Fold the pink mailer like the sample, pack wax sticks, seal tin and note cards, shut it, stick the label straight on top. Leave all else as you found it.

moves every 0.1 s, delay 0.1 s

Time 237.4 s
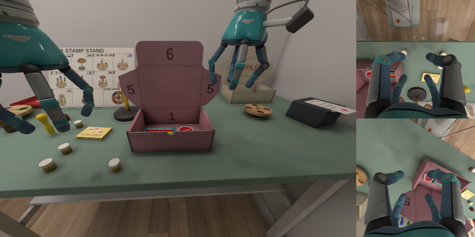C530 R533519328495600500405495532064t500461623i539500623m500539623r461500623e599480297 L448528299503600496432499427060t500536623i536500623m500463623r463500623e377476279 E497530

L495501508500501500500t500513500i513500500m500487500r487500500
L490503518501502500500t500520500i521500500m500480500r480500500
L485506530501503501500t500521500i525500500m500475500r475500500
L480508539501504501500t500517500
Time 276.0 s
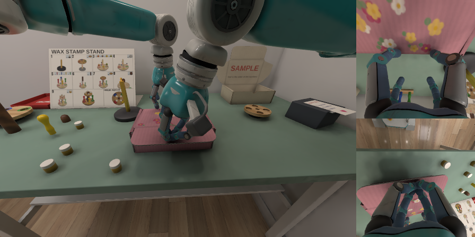C530 R496544306472595512428471563000t500496620i505500622m500505621r494500621e583496299 L488544360500599517435513425078t500546623i546500623m500454623r454500623e441486297 E497530

Rt500507495i485500490m500486490r514500491 Lt500502501
Rt500500499i495500497m500495497r504500498
Rt500499500i498500499m500498499r501500500
Rm500497498 L500508499t500503501
Rt500512492i480500486m500480486r518500487
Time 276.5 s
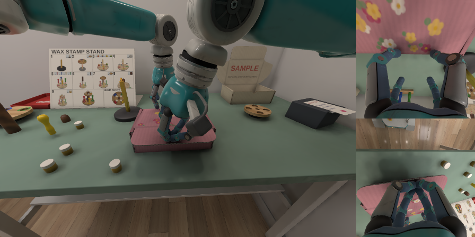C530 R496543306472595512428471563001t500493621i507500623m500507622r493500622e583496299 L488544360500599516435512425078t500545622i546500623m500454623r454500623e441486297 E497530

R500501501t500523482i466500469m500466469r532500470 L500509499
R500506500503500501500t500527476i462500458m500462458r538500459
R500512499508499501500t500526478m500463460r537500461 Lt500503502
R500514499509499501500m500463460
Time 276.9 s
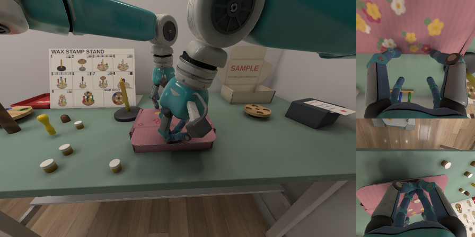C530 R496545306471595514428469562000t500496619i505500622m500505621r494500621e583497299 L488544360500599516435512425078t500545623i546500623m500454623r454500623e441486297 E497530

Rt500525479i462500459 Lt500504502
Rm500463460r538500461
Lt500505501
R500499501r537500461
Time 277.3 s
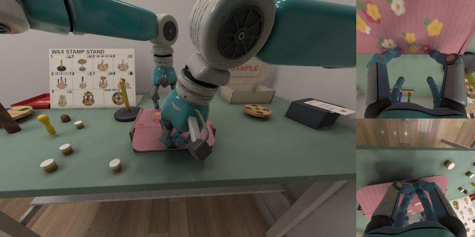C530 R496548307470593522428463559000t500496619i505500622m500505621r494500621e583499298 L488543360499599516435512425078t500545624i546500623m500454623r454500623e441485297 E497530

Ri463500459 Lt500506500
Rt500524478m500464460r536500461
Ri464500460
Rt500523478i465500460m500465460r535500461 Lt500506501
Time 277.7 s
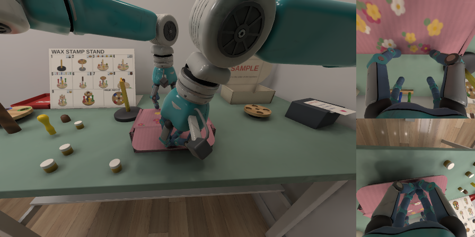C530 R496547306471593521428464559000t500496619i505500622m500505621r494500621e583498299 L488544360499599516435512425078t500545623i546500623m500454623r454500623e442486297 E497530

R500503501502500500500t500520482i468500467m500468467r532500468 Lt500507501
R500510501507500500500t500514488i474500477m500474477r525500478
R500517501511499501500t500509492i482500486m500482485r518500487
R500519501515499501500t500503497i491500494m500491493r509500495
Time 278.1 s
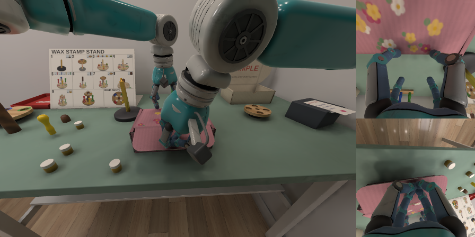C530 R496549307470592526428461557000t500496619i506500622m500505621r494500621e583499298 L488544360499599516435512425078t500545623i546500623m500454623r454500623e441486297 E497530

R500518501518500502500t500497501i500500501m500500499r499500501 Lt500508501
R500517501518500502500
R500516500516500502500t500498500i499500500m500499499
R499516500513501501500
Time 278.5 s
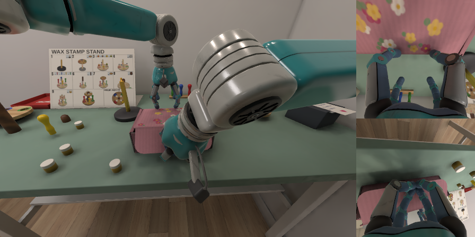C530 R496556307468583547428447545002t500492620i508500623m500508621r493500621e583506296 L488544360499599516435512425078t500545623i546500623m500454623r454500623e441486297 E497530

R499516500509501501500 L500510499501499499500t500509501
R499514501506500501500
R499510502t500501500 Lt500509500
R500505503501500500500t500502500i496500498m500496498r502500500
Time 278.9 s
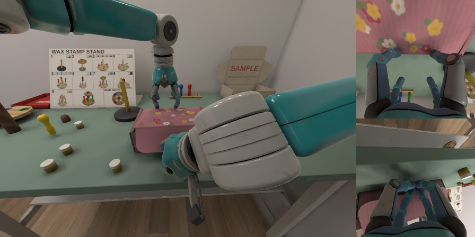C530 R495562307467574559429440537004t500491619i508500623m500508621r493500622e582513293 L488543360499599516435512425078t500545623i546500623m500454623r454500623e442486297 E497530

R500501504t500514491i479500483m500479484r519500485
R500498507t500515490i478500482m500478483r520500484e499495503 L500509499t500510501
R499494510t500507496i488500492m500488492r510500493e499491505 Li500500501
R499488511t500499501i499500500m500498500r499500501 L500510499
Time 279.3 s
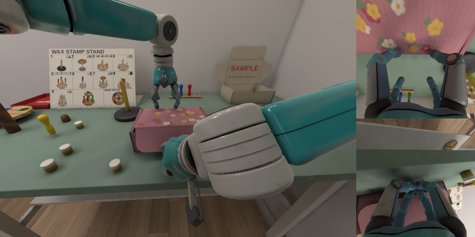C530 R495564308467574559429440536000t500494618i506500621m500506620r495500621e582513293 L488544360499599516435512425078t500545623i546500623m500454623r454500623e441486297 E497530

R499484510t500497501i501500501m500500501r498500502 Lt500510500
R499482510r498500501 Li501500501
R499481510501500500500m500499499
R499480509 L500510499
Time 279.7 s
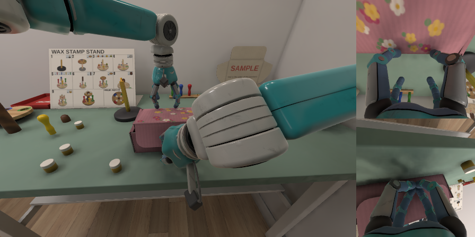C530 R495559311468574559429440536003t500491620i508500623m500508621r494500622e582509295 L488543360499599516435512425078t500545623i546500623m500454623r454500623e442485297 E497530

R499480509t500501500i498500499 Lt500511501
R499480509m500498499
R499480509 L500511498i501500500
R499482510 L500511498
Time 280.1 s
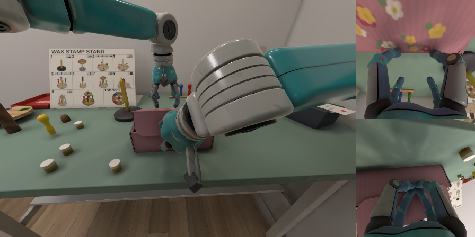C530 R495551314468574559429440536004t500491620i508500623m500509621r494500621e582505296 L488543361500599516435512425078t500545623i546500624m500454623r454500623e442485297 E497530

R499484511t500501500i497500499 L500511498
R499490513e501489504 L500510497
R499495512
R499497508
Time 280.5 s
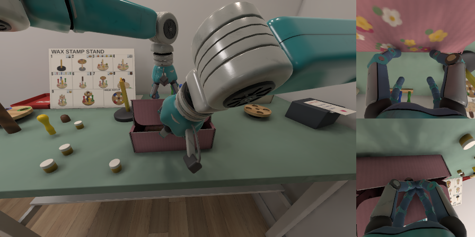C530 R494545318468574559429440536004t500491620i507500623m500509621r494500621e583500298 L488542361499599516435512425078t500545623i546500623m500454623r454500623e442485297 E497530

Rm500497499
Rt500501500r499500501
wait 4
Rr500500499
Rr500500499
Rr500500499 Lt500512500i502500499
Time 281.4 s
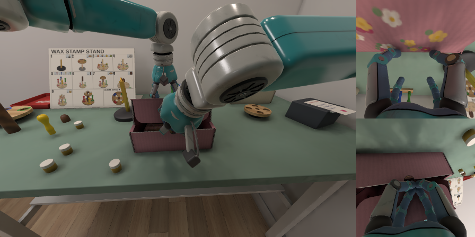C530 R494545319468574560429439536004t500491620i507500623m500509622r493500622e583500298 L488542360499599516435512425077t500544623i546500623m500454623r454500623e441485297 E497530

Rr500500501
Rm500497499r500500501
hold
Rt500502499
Lt500513501i501500501
hold
hold
Rm500496498
hold
Li502500500
hold
hold
hold
Lt500514501
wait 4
Li502500501
hold
hold
L501510497t500506500i493500499m500508499r508500499
Lt500494500i481500497m500519497r519500497
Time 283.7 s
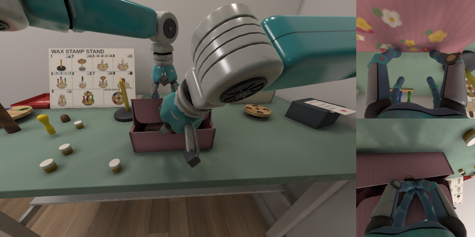C530 R494545319468574560429439536003t500492620i508500623m500508622r493500622e583500298 L488542360499599517435512425078t500545623i546500624m500454623r454500623e441485297 E497530

Lt500483497i472500493m500528493r528500493
Rr501500499 Lt500504501i507500501m500493501r492500501
L502506500t500512501i516500502
L500504499t500519502m500481503r481500503
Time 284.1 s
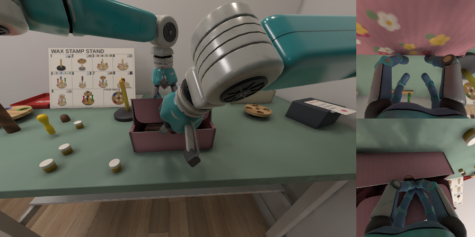C530 R494545319468574560429439536003t500492620i508500623m500508622r494500622e583499298 L488544360499599517435512425053t500533621i533500622m500468622r467500622e441486296 E497530

L500506497t500518501i511500500
L500508497t500517501i511500500
Lt500518501i512500501
L500509497t500520501i512500501
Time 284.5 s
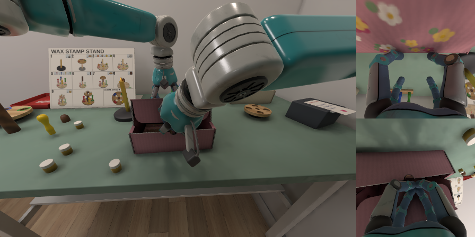C530 R494545319468573560429439536003t500492620i508500623m500508622r494500622e583499298 L488544361500598517435513425072t500539622i540500622m500454623r454500623e441486296 E497530

Lt500521501i513500501
Lt500522501i514500501
L499510496t500522500i515500500
Lt500523500i515500500
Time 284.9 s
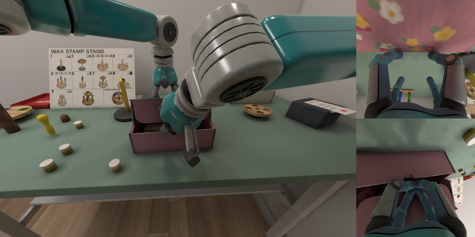C530 R494545319468573560429439536003t500492620i508500623m500508622r494500622e583499298 L488544361500599517435513425074t500541622i541500623m500454623r454500623e442486296 E497530

Lt500524500i516500500
Lt500525499i517500499
hold
L499495499t500524498i516500499
L498487497i516500499
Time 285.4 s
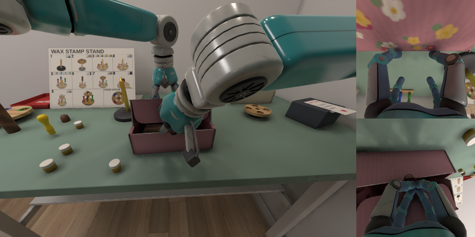C530 R494545319467573560429439536003t500492620i508500623m500508622r494500622e582499298 L489544361500599517435513425077t500544623i545500623m500454623r454500623e442486296 E497530

L499484497i509500499
Rr501500500 L500490497t500497501i499500500
Lt500488502i495500501
Lt500484502i492500501
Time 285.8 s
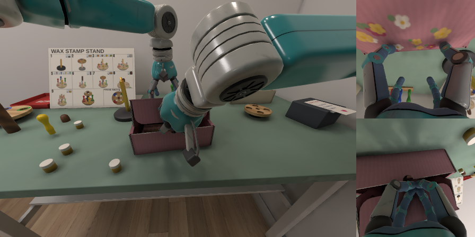C530 R494545319468573560429439536003t500492620i508500623m500508622r493500622e583499298 L488539360500599517435513425098t500565622i558500622m500454623r454500623e440484297 E497530

Lt500486501i492500501
Li493500500
L500498498i495500500
L502494490500501500500
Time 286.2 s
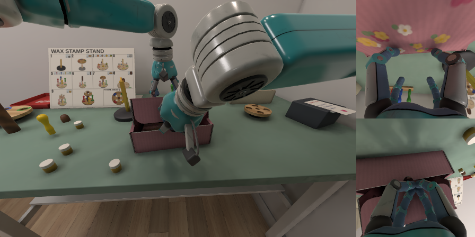C530 R494545320467573560429439536003t500492620i508500623m500508622r493500622e583499298 L488539360500599517435513425080t500548624i549500623m500454623r454500623e439484297 E497530

L504490482501502500500i499500500
L503488478
L502488479
L501494485i504500500
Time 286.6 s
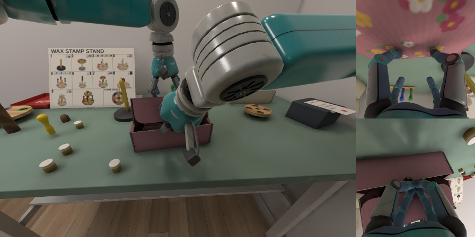C530 R494545319468573560429439536003t500492620i508500623m500508622r493500622e583499298 L489536354500598518434514426079t500546624i543500623m500454623r454500623e433483298 E497530

L501500491t500501499i505500500
Li506500500
hold
Li507500501
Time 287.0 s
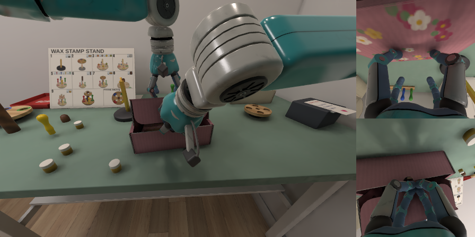C530 R494545319468574559429440536003t500492620i508500623m500508622r494500622e583499298 L490534350501598518434514426078t500545623i543500623m500454623r454500623e430483298 E497530

Lt500502500i508500501
Li509500501
Li510500501
Lt500502501
L501503498i511500500
Li512500500
hold
Li513500500
hold
Li514500500
hold
Li515500500
Li516500500
R500497500498500500500
R500496498493500500500 Li517500500
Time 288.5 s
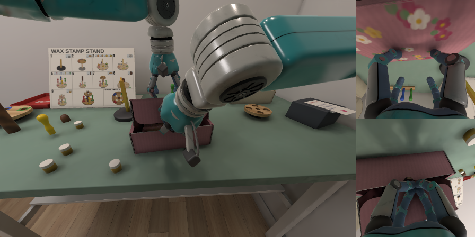C530 R494545319468574559429440536003t500492620i508500623m500508622r494500622e583499298 L490534350501598518434514426079t500546623i544500623m500454623r454500623e431483298 E497530

R501495497489500499500 L501503498
R502495496486500498500 Li516500499
R501495496485501498500 Lt500499500
R501495496486501499500
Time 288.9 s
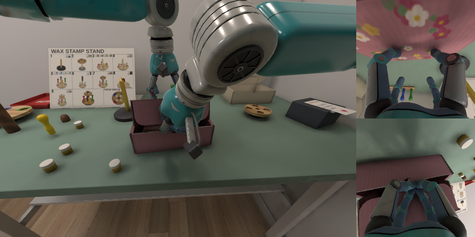C530 R495545318469582547428447545003t500492620i508500623m500508622r493500623e583497299 L490534350501598518434514426080t500548624i547500623m500454623r454500623e430483298 E497530

R501496496490500500500 L501503498
R501497498495500500500 L501502499
R500498499 L501501499i507500500
L501502499i505500500
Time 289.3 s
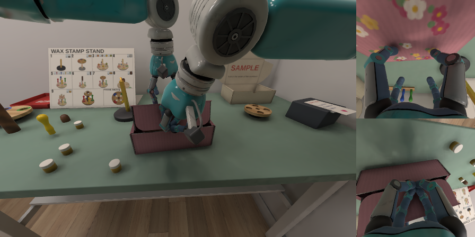C530 R495544316470589535429454553003t500492620i508500623m500508622r493500623e584495299 L489535350501598518434514426079t500547624i553500623m500454623r454500623e430483298 E497530

Li504500500
L501502499i502500500
Li501500500
R500499500 L501502500i499500500
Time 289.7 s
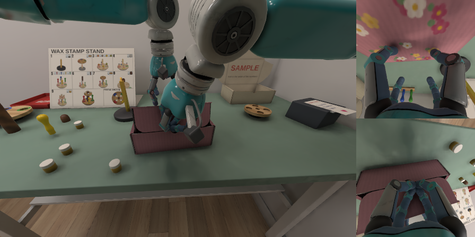C530 R495544316470589535429455554003t500492620i508500623m500508622r493500623e583495299 L490536350501598518434514426079t500547624i553500623m500454623r454500623e430484298 E497530

L500502500i498500501
L500503500500500501500i497500501
Li497500501
Li496500501
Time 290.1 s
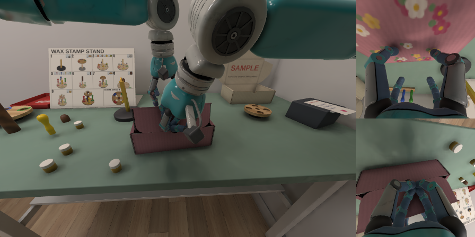C530 R495544316470589535429455554003t500492620i508500623m500508622r493500623e583495299 L490536350501599517434514426079t500547624i551500623m500454623r454500623e431484298 E497530

Li496500500
Li496500500
L499503500i497500500
Li498500500
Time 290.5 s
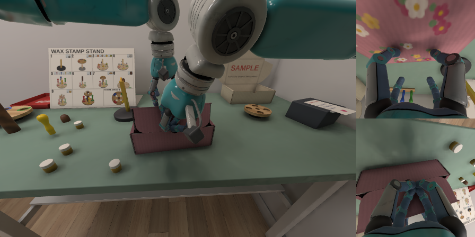C530 R495544316470589535429455554003t500492620i508500623m500508622r494500623e583495299 L490537350501599517434513426079t500547624i548500623m500454623r454500623e431484298 E497530

hold
L499502500i499500501
L499503500
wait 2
Lt500500499
Li501500500
L499504500
L499505500i502500501
Lt500500501
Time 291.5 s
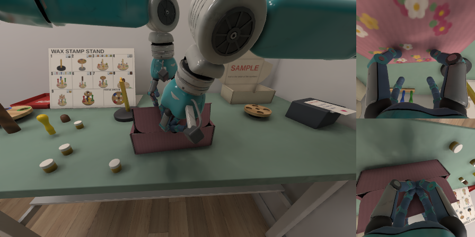C530 R495544316470589535429455554003t500492620i508500623m500508622r493500623e583495299 L490537350501599517434513426079t500546622i545500623m500454623r454500623e431485298 E497530

Li503500501
L499505500i503500501
hold
Li504500501
hold
Lt500501500
hold
R501499501497498499500 Li505500501
R502500502493495499500
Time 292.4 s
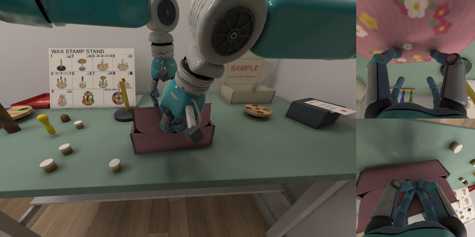C530 R495544316470589534428455554003t500492620i508500623m500508622r493500623e583495299 L490537350501599517434513426078t500546623i545500623m500454623r454500623e431485298 E497530

R502500503491494499500
R502501504490494498500 L500506500i506500501
R502501504493496499500 Lt500502500
hold
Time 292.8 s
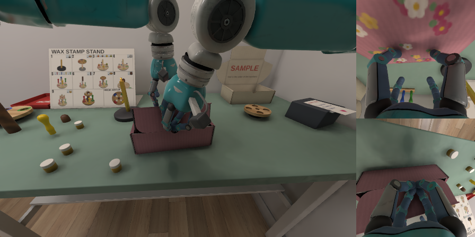C530 R496544317469593520423463553003t500492620i508500623m500508622r495500622e584494300 L490537350501599517434514426078t500546623i545500623m500454623r454500623e431485298 E497530

Rr499500500 Li507500501
hold
hold
Rt500501500
Rm500497499 Li508500501
Rt500501499 Li508500502
Rr498500500 Li509500502
Lt500503500
Lt500502500
Li510500501
hold
Li511500500
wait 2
Li512500500
hold
Rm500497498
Li512500500
L497509498501497502500t500501500
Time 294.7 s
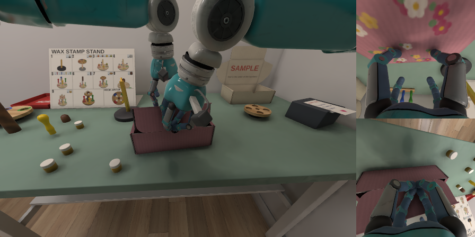C530 R496544317469593519423463553004t500491620i508500623m500509622r495500622e584494300 L490537350501599517434514426079t500547623i545500623m500454623r454500623e431485298 E497530

L494512497501493502500
R502500499 L494515497500493503500t500501501i512500500
R505497494 L496518496
R510488488 L498520495t500504501i509500501
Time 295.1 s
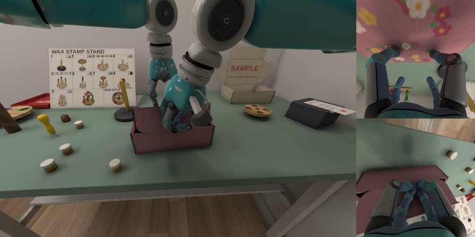C530 R496544316469593519423463553005t500491620i508500623m500509622r495500622e585494300 L489537350500598518440515422077t500544623i548500623m500454623r454500623e430485298 E497530

R516478484 L499523495t500505501
R525470490 L499525495t500506501i508500502
R533466500500500499500m500497499 L499527494i507500502
R525475503m500496499e524480495 L499528494t500507501
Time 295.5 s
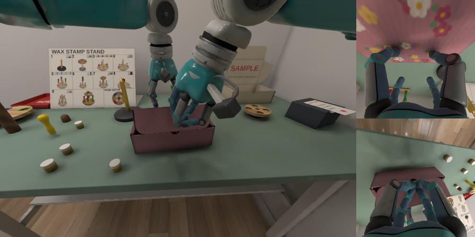C530 R503535311469593519423464553004t500491620i507500623m500509622r492500623e592489299 L488538350499599517441513420076t500543623i549500622m500454623r454500623e430485298 E497530

R495504500500500500500e496504501 L500500501500500500500i506500502
Rr502500500 Lt500508501i506500503
Rr502500499 Lt500504500i502500501
Rt500502500r502500499 Lt500498500i494500500
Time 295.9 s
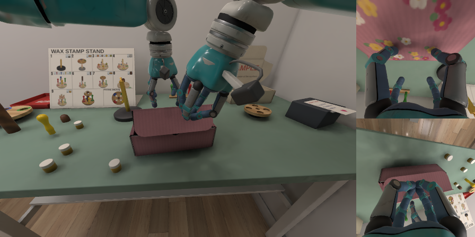C530 R506533311469593519423464553003t500491620i507500623m500508622r492500623e594487298 L488538350500599515441512420082t500550624i554500624m500454623r454500623e431485297 E497530

Lt500496500i492500499
hold
Rm500496498
hold
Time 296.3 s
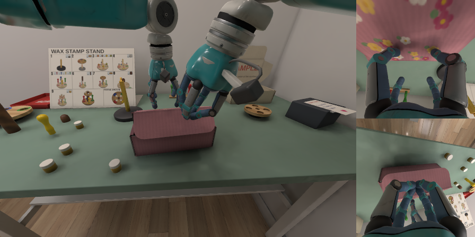C530 R506532311469593519423464553003t500492621i507500623m500508622r493500623e594487298 L488538350500599516441513420080t500548624i548500624m500454623r454500623e430485298 E497530

Rt500502499
hold
hold
hold
hold
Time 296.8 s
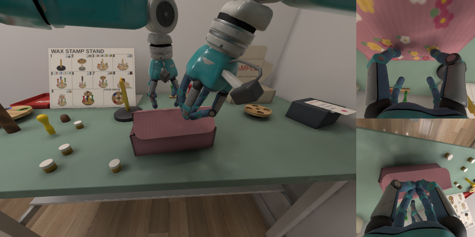C530 R506533311469593519423464553002t500492621i507500623m500508622r492500623e594487298 L488538350499599517441513420079t500547624i546500623m500454623r454500623e430485297 E497530

R500499499
Rt500503499
hold
Rm500495498
hold
hold
Rt500502499
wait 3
Rt500503500
hold
Rt500503499
hold
R499501497502500501500 L500497499
R497505494506500501500 L500495500
R494511488511500502500 L499495504
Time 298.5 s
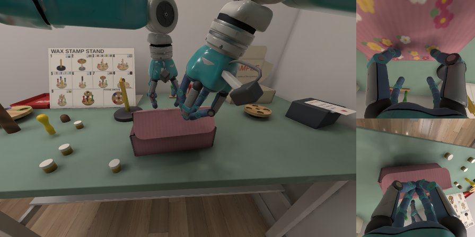C530 R506533311469593520424463553001t500493621i508500623m500508622r492500623e594488298 L488538350499599517441513420079t500547624i546500623m500454623r454500623e430485297 E497530

R492515484515500503500m500495498 L497498510501500501500
R490518482518500503500r503500499 L497501514
R490518481519500503500 L497505515501501501500
R490517483517500503500 L497506512
